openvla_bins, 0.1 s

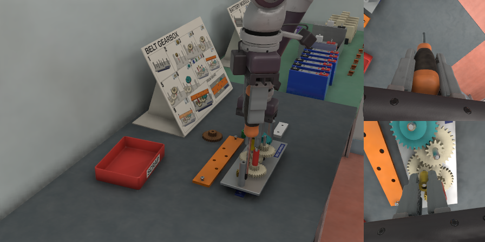R 188 50 1159, -3 88 47, 89 23 -38, 14. L 130 -17 800, -1 88 47, 10 47 -88, 30. Base. Camera 1541, 2 -88 -47

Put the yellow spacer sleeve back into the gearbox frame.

128 130 129 128 128 128 0 128 128 128 128 128 128 56 128 128 128
